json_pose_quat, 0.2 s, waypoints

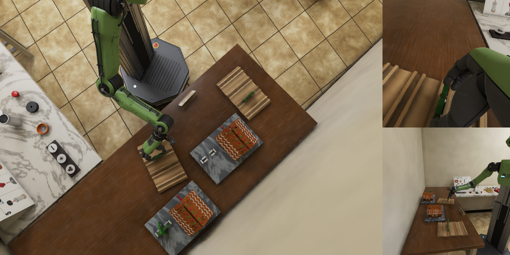R 395 -586 74, 31 -24 -92, -64 -77 -1, 58, tips 15 10 125, 21 83 125, 4 83 125, -12 84 122. Base. Camera 576 -582 1397, -6 14 -99, 91 41 0
{"arm": {"position": [0.395, -0.586, 0.074], "rotation": [0.061, 0.921, -0.335, 0.190], "gripper": 0.058, "thumb": [0.015, 0.010, 0.125], "index": [0.021, 0.083, 0.125], "middle": [0.004, 0.083, 0.125], "ring": [-0.012, 0.084, 0.122]}, "base": [0.000, 0.000, 0.000]}

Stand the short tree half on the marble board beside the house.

{"arm": {"position": [0.396, -0.585, 0.074], "rotation": [0.061, 0.921, -0.335, 0.192], "gripper": 0.045, "thumb": [0.016, 0.023, 0.125], "index": [0.023, 0.077, 0.125]}, "base": [0.000, 0.000, -0.001]}
